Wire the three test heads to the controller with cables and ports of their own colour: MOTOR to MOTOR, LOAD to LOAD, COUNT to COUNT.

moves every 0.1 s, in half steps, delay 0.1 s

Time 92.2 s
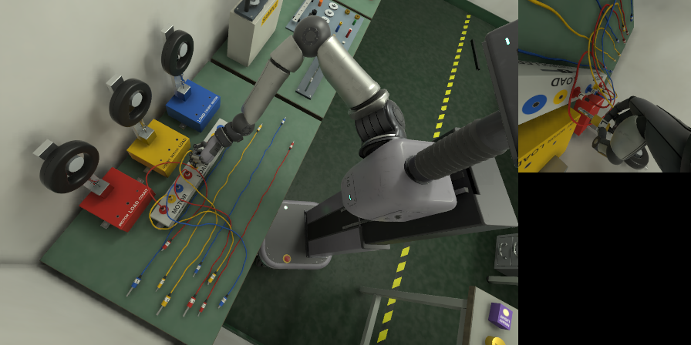C567 R476691337415550519482508402001t514531589i515551591m505538553r492536547e552608383

hold
R502514498498500502500
R502528498499500504500
R502538498499500504500
R502540498499500504500
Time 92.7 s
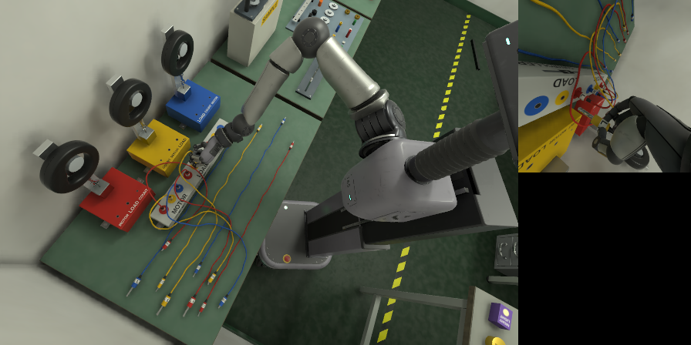C567 R476693337415549519482507402001t514531589i515551591m505538553r492536547e551609383

R502536498
R500528498
R502518498e496520503
hold
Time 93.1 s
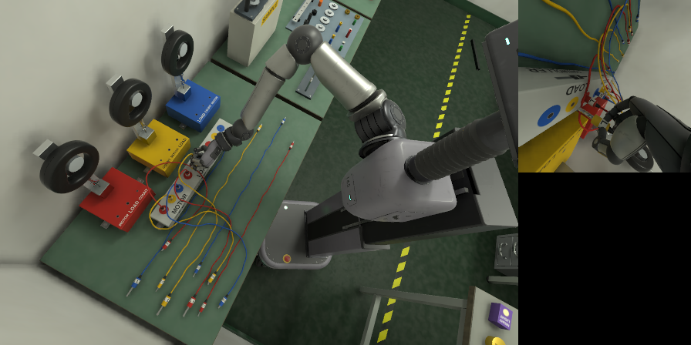C567 R476699337414548519482507402001t514531589i515551591m505538553r492536547e549614382

hold
hold
hold
R502502498
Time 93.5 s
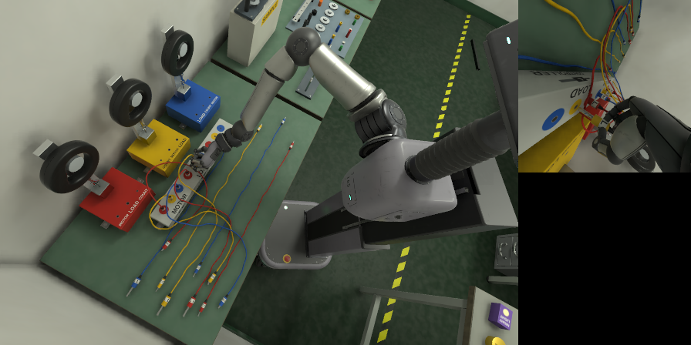C567 R476700337414548519482506402001t514531589i515551591m505538553r492536547e549616383

R502506498502498500500
R502508498
R500510498
R500510498
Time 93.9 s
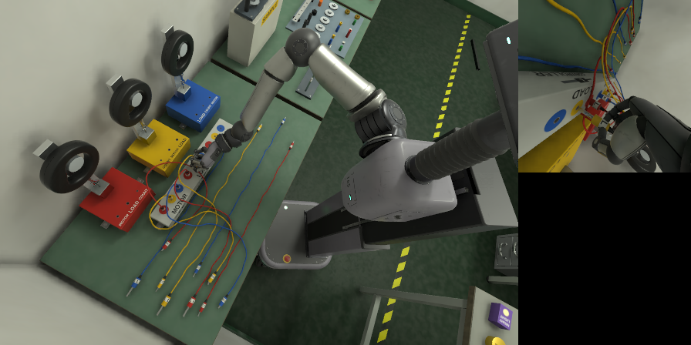C567 R476701337414548519483507402001t514531589i515551591m505538553r492536547e549616383

R502510500t504521486i505477484
R502508500
hold
hold
